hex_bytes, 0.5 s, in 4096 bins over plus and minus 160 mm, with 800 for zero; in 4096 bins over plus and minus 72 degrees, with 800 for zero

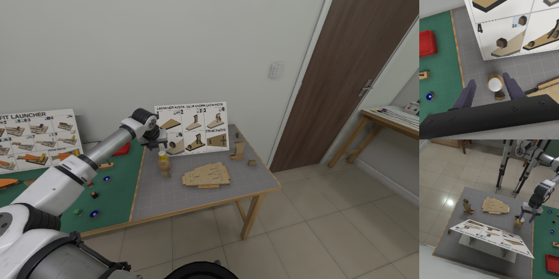R -251 438 529, -10 90 42, 97 0 24, 60. Base. Camera 585, 0 60 80, 100 0 0

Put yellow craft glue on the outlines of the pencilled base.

6F085AA2780080080074E800800800
